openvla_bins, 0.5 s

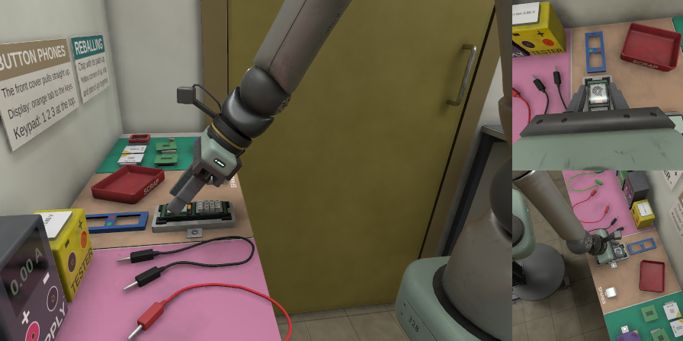R -129 44 522, -64 73 22, -16 -41 90, 43. Camera 302, 3 -91 -41

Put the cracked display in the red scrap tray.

129 132 129 128 128 128 67
